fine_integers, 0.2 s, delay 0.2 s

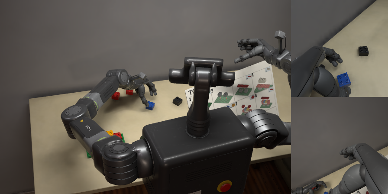R 371 -336 383, 51 74 -43, 82 -57 -1, 96, tips 15 -12 123, 21 106 124, 4 106 125, -13 107 122, -28 104 102. L 568 -70 51, -31 -37 -88, -77 64 0, 60, tips 15 -9 124, 24 -84 125, 6 -84 125, -10 -40 66, -22 -39 59. Base. Camera -701 433 1297, 69 -26 -67, -33 -94 3
37119,-33596,38285,-20444,-10631,-12824,9600,1495,-1203,12307,2112,10565,12424,395,10633,12532,-1255,10668,12163,-2815,10436,10223,56833,-7041,5079,11285,-24222,2904,5997,1536,-904,12403,2421,-8402,12539,608,-8401,12485,-957,-4007,6592,-2155,-3884,5928,0,0,0

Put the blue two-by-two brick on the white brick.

37132,-33613,38271,-20438,-10629,-12833,9600,1492,-1200,12307,2112,10562,12425,393,10631,12533,-1256,10666,12164,-2816,10434,10224,56720,-7093,4137,11285,-24221,2902,5539,1536,-1304,12403,2321,-8102,12539,608,-8201,12485,-961,-4017,6536,-2138,-3886,5937,-17,19,0
